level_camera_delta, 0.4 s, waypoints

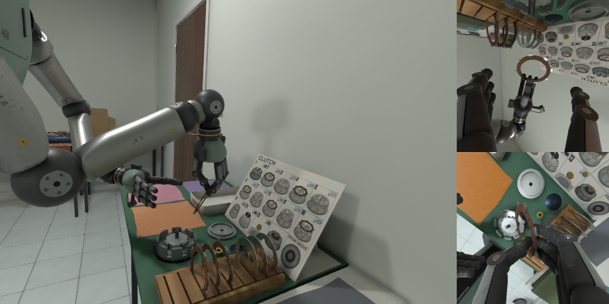R -37 229 637, 5 99 17, 96 0 -29, 0, tips 0 -8 144, 23 7 147, 0 7 146, -23 6 147. L -177 267 689, 95 11 -30, 30 0 95, 126, tips 0 76 145, 23 -74 146, 0 -74 146, -23 -74 147. Base. Camera 458, 1 19 98, 100 -7 0

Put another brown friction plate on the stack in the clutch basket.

R500500500t500510496i500494498m500497499r500493497 L519490492514499513500t500500500i500501500m500500500r500500500 B500500500
